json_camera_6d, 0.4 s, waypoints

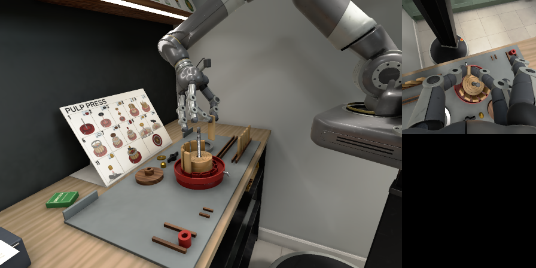R 30 -59 714, 46 87 -17, -71 24 -67, 3, tips 0 -15 175, 30 97 176, 0 11 177, -30 94 176. Base. Camera 429, -2 -94 -35
{"arm": {"position": [0.030, -0.059, 0.714], "rotation": [0.542, -0.422, -0.726, -0.705, 0.241, -0.667], "gripper": 0.003, "thumb": [0.000, -0.015, 0.175], "index": [0.030, 0.097, 0.176], "middle": [0.000, 0.011, 0.177], "ring": [-0.030, 0.094, 0.176]}, "base": [0.000, 0.000, 0.000]}

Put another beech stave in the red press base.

{"arm": {"position": [-0.020, -0.023, 0.669], "rotation": [0.738, -0.557, -0.381, -0.242, 0.308, -0.920], "gripper": 0.000, "thumb": [0.000, -0.003, 0.170], "index": [0.030, 0.096, 0.176], "middle": [0.000, -0.009, 0.167], "ring": [-0.030, 0.094, 0.176]}, "base": [0.000, 0.000, 0.000]}
